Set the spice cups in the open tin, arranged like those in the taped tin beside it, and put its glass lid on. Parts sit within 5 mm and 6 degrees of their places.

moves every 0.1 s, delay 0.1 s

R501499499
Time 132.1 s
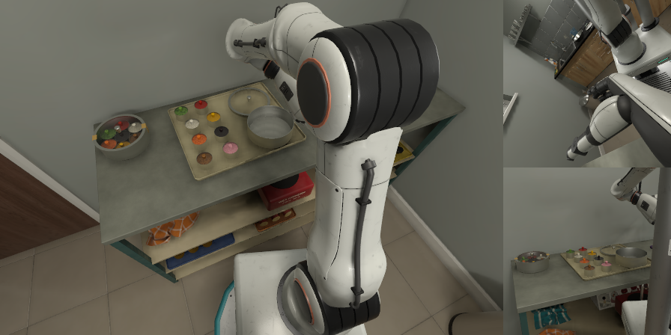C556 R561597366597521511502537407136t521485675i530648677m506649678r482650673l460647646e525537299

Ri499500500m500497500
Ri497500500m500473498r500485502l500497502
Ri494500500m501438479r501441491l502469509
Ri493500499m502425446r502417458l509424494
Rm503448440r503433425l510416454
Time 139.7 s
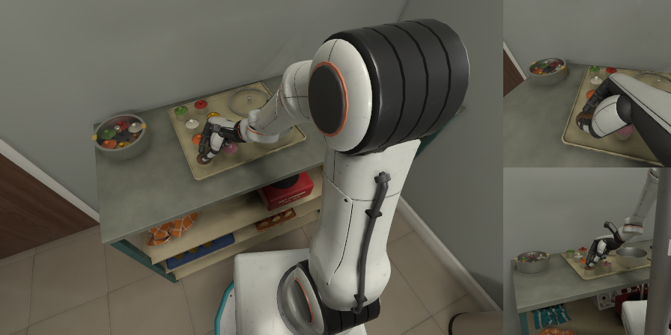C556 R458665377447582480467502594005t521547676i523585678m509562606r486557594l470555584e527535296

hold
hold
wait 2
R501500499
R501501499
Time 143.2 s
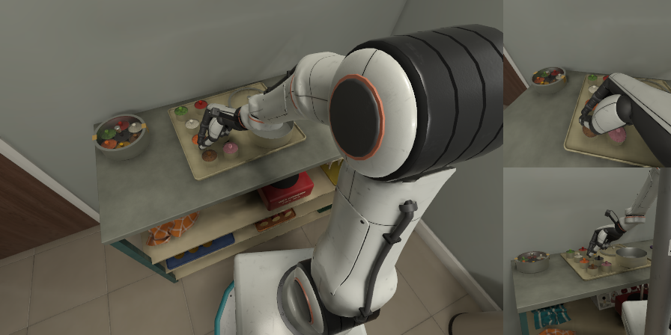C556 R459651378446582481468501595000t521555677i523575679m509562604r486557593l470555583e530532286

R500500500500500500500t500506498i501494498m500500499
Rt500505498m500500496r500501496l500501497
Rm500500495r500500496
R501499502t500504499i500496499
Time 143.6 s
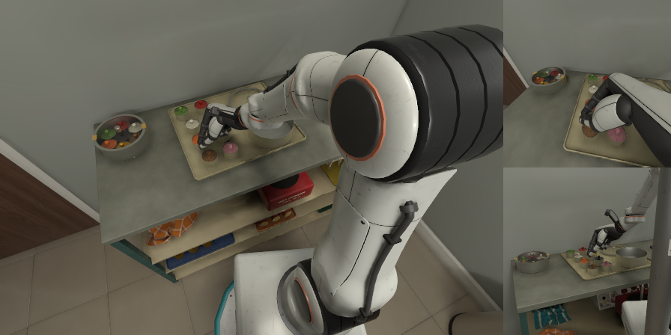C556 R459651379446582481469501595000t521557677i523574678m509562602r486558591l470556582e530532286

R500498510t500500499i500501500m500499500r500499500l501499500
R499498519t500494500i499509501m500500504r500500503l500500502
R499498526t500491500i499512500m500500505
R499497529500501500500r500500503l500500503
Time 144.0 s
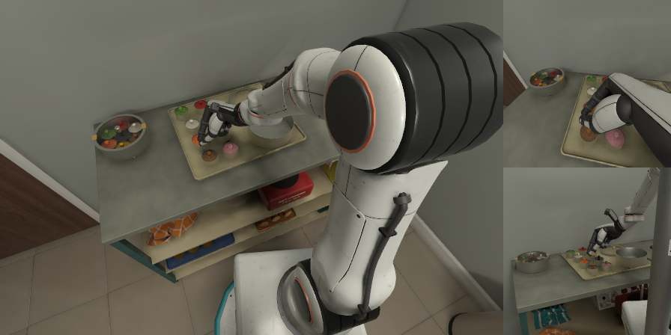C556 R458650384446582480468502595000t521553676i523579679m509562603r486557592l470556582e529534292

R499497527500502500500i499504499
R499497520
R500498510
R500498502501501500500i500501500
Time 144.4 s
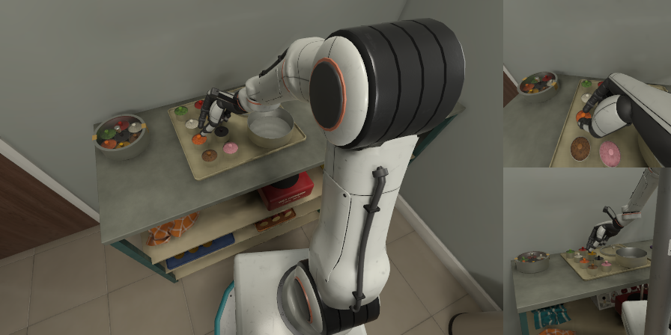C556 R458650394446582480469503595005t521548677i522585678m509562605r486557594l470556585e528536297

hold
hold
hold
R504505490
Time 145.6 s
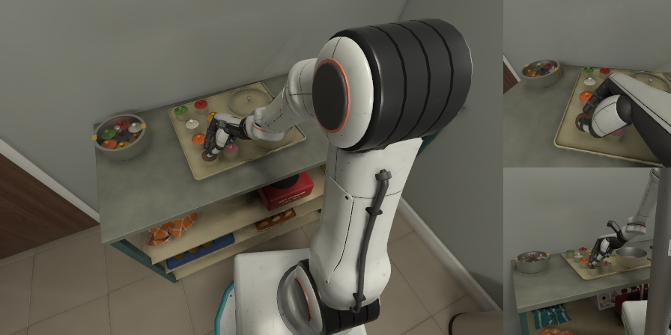C556 R462665380445582482470502596005t521547677i522585678m509562605r486557594l470556585e528536297

hold
hold
hold
Rt499502500i500498500
Rt499504500i500496500
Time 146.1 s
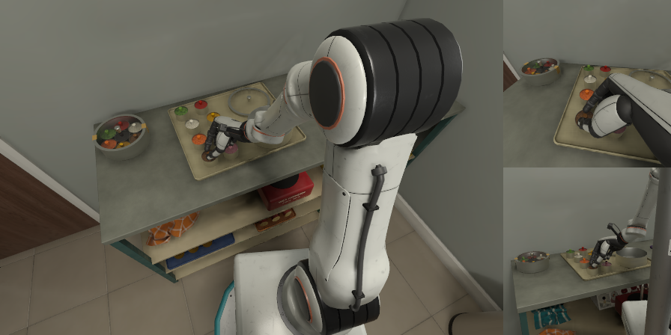C556 R462666380446582482470502595004t522548676i522585678m509562605r486557594l470556585e528536297

Rt499504500i500496500
R501500500t499505500i501496500
Rt499501500i500499500
Rt499505498i501495498m500500498r500500498l501500499
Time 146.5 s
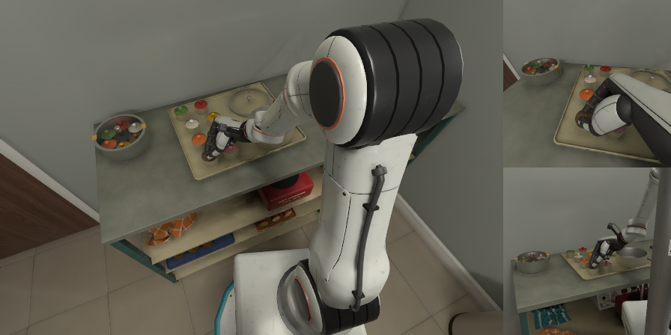C556 R462666380446582481470502595000t523550677i523582678m509562605r486557594l470556585e528536297

Rt499510496i501491496m500499495r500500496l501500496
Rt500513496i502489496r500500496
Rm500500495r500500496l501501496
Rm500500495r500500496l501501496
Rr500500496
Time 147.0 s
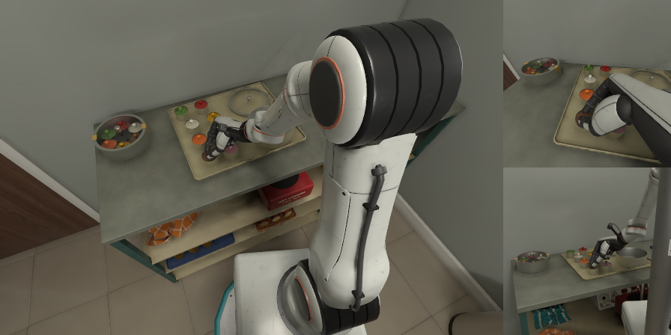C556 R462666380446582481470502595000t523552676i523581678m509562599r486557589l470556580e528536297

Rm500500496r500501496l500500497
Rm500500496r499501496l500500497
R500498499
R500490499t499507498i501493498m500500496r499501497l500501497
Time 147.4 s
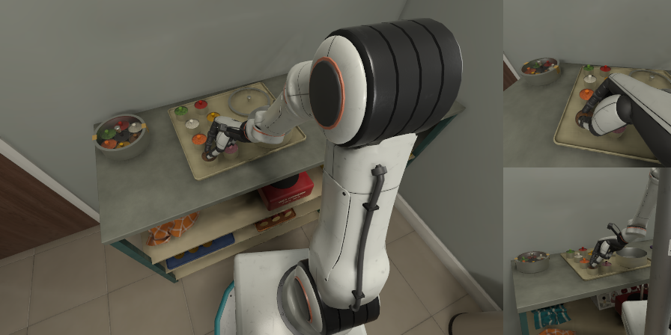C556 R462666380446582481470502595000t523552676i523581678m509562595r486557584l470557576e528536297

R501480500t499503499i500496499m500501497r500502498
R502468501t500504499i500495499m500502498l500501499
R505461502t501504499m500501500r500502500
R514463510500502500500t502506498i501493498r499502499l500501500
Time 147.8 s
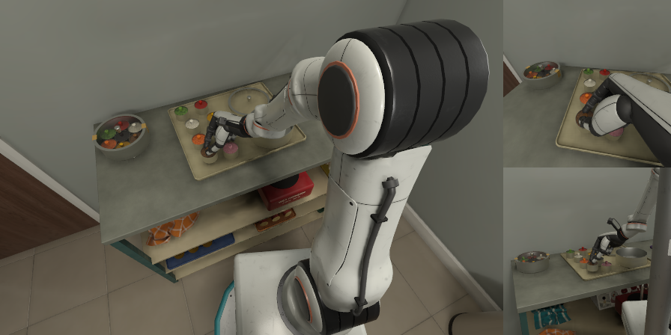C556 R463656381445582482471502596000t521551676i523582678m509563591r486559581l469558574e530533288

R524469520500505500500t502508498i501492497m500500499l500501499
R532482528500508500500t501509497i501491497m500501499
R537493532500509500500t501510497i501490497r500501499
R538500532499510500500t502511496i502489496m500500499
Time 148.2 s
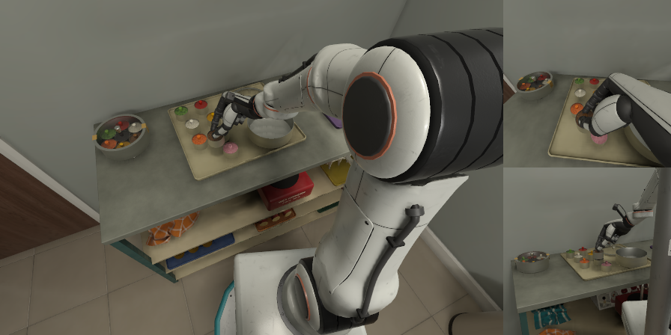C556 R471645389444582486478501597000t522551676i523581678m510564590r485560580l469559573e533532285

R539500533500511500500t502511497r500501499
R537500531500511500500
R537499531501511499500
R535500530501510499500
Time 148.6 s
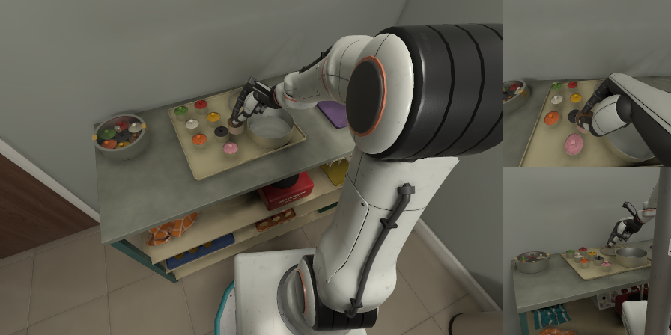C556 R490646405442581495495502600000t522552676i523580678m510564589r486561580l469559573e536534292

R533502528501508499500
R528503524500506499500
R521502518500504500500
R511500509
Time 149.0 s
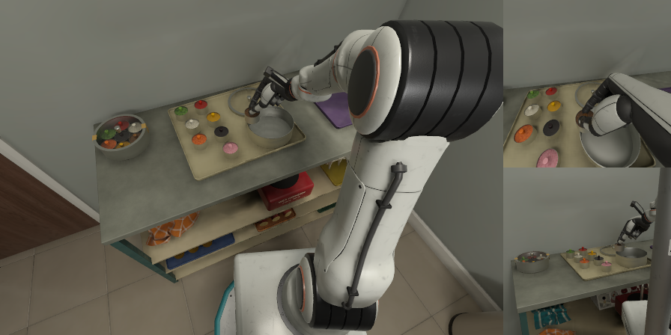C556 R503647417442582501505503600000t522552676i523580678m510564589r486561580l469559573e538536299

hold
R500499499501501499500
hold
hold
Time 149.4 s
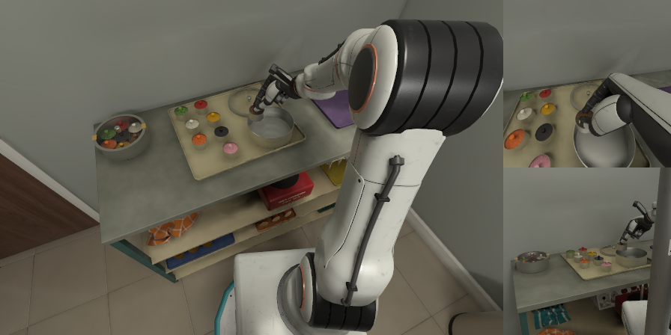C556 R505647419443582502507502600000t522552676i523580678m510564589r486561580l469559573e538536299

R500504498
R499511497
R498516498
R499518499
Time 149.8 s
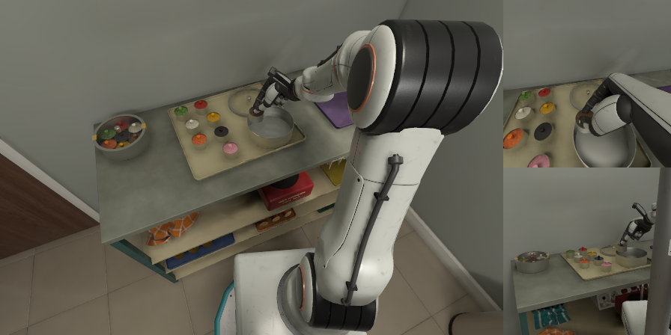C556 R504650419443582502507502600000t522552676i523580678m510564589r486561580l469559573e538537300

R500519499
R501520499
R501518499
R501516499
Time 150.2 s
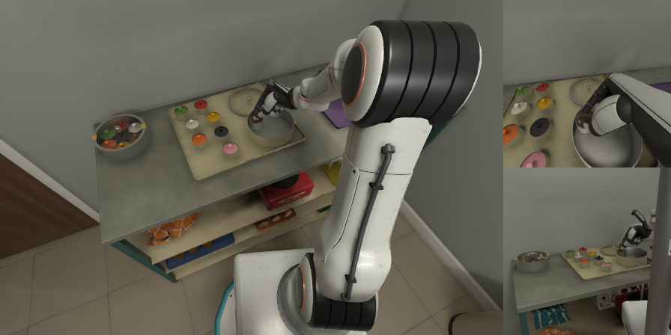C556 R504660418443582502507502600000t522552676i523580678m510564589r486561580l469559573e539540307

R500512499t503512497
R500509499
hold
hold
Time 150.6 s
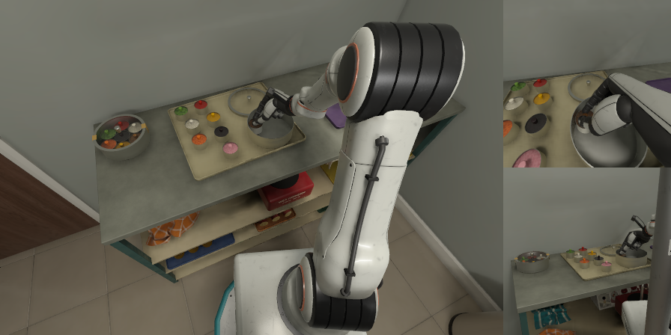C556 R504665418443582502507502600000t523552677i523581678m510564589r486561580l469559573e539541309

hold
R500499499t501509497i501492497
Rt500503499i500497499
Rt500499500i500501500
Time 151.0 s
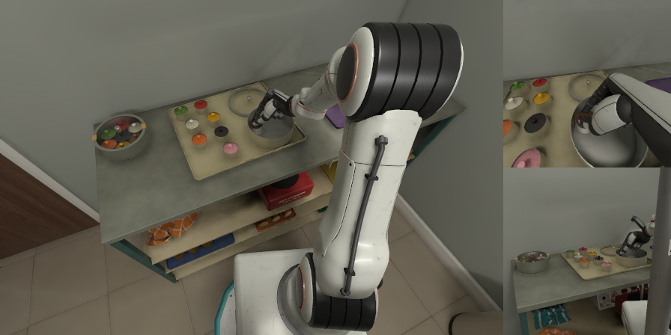C556 R504665418443582502507502600000t523552677i523581678m510564589r486561580l469559573e539541309

R501499499t500499500i500501500
Rt500498500i500502500
Rt500498500i500502500
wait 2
R500497499t500499500i500499500
